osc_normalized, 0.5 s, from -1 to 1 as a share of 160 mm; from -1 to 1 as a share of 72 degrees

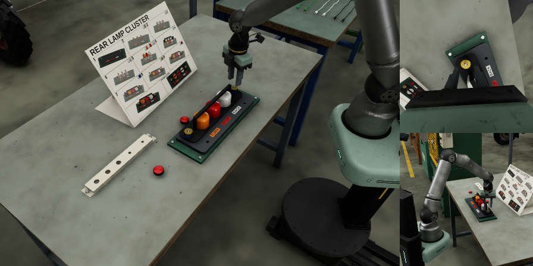R 503 -122 99, 0 0 -100, -60 80 0, 35. Base. Camera 566 834 810, 5 -69 -73, -100 -7 1

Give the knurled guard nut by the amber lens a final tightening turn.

[0.177, 0.292, 0.313, 0.000, 0.004, 0.433, 0.36, 0.000, 0.000, 0.000]
